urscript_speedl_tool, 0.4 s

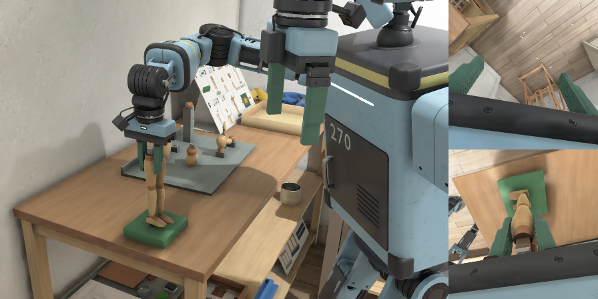R -158 442 937, 0 100 1, -91 -1 41, 29. L 95 180 545, 0 100 0, 25 0 -97, 110. Base. Camera 634, 2 38 92, 100 -4 0

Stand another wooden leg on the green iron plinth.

speedl(in_tool([0.000, -0.001, 0.033, 0.00, 0.00, 0.00]), a=5) # right
rq_move(255) # right
speedl(in_tool([0.000, 0.000, 0.000, 0.00, 0.00, 0.00]), a=5) # left
rq_move(0) # left
set_base([0.000, 0.000, 0.000])
